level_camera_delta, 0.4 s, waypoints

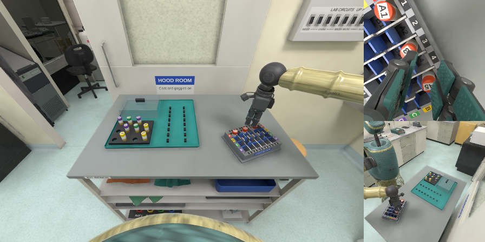R 341 445 508, 0 100 1, 43 0 90, 29. Head 11 42. Camera 554, 0 66 75, 100 0 0

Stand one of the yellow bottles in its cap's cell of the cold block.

R336490487500500500500 E500500
